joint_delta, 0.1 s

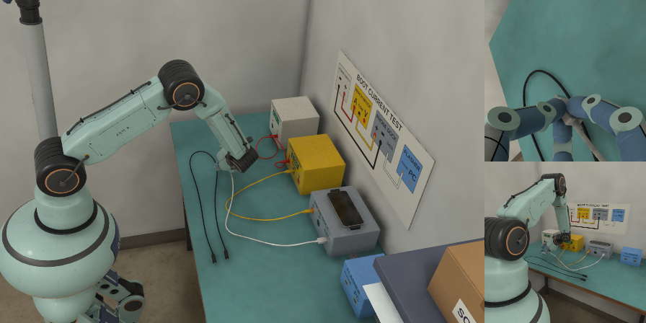R joints -9 50 99 71 53 29, 460 275 56, -10 76 -64, 14 -62 -77, 4, tips 0 -8 146, 9 5 147, -11 3 147. Torso joints 291. Base. Camera 220 -968 1119, 19 74 -65, 97 -23 2

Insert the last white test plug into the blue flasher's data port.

R511446536449427547496t500512493i482489488m519492488 B500500500
